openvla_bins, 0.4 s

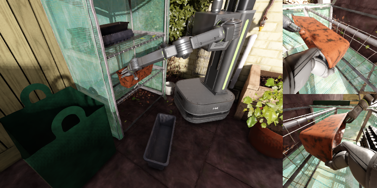R 53 -312 1266, -54 20 81, -67 47 -57, 0, tips 13 34 104, 18 46 104, 3 45 106, -10 42 102, -23 43 92. L -138 -132 1023, -82 38 42, -36 24 -90, 7, tips 14 -31 104, 19 -51 105, 4 -49 105, -11 -43 101, -23 -46 92. Camera 962, -4 -82 -57

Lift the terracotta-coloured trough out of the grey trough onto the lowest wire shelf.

128 129 129 128 128 128 0 128 128 128 128 128 128 128 128 128 128 127 127 128 128 128 128 129 130 128 128 128 0 128 128 128 128 128 128 128 128 128 128 128 128 128 128 128
